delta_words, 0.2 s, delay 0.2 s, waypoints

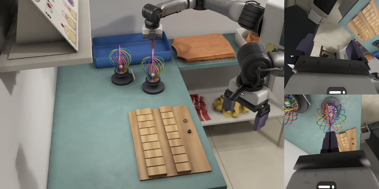R 23 885 1591, 1 100 1, 100 -1 -6, 1. L 259 648 756, 0 100 0, -60 0 80, 94. Base. Camera 1976, -2 60 80, 100 3 0

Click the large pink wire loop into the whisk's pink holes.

R down 45 ccw 1 tipleft 1 close 1 L left 1 near 1 B500500500
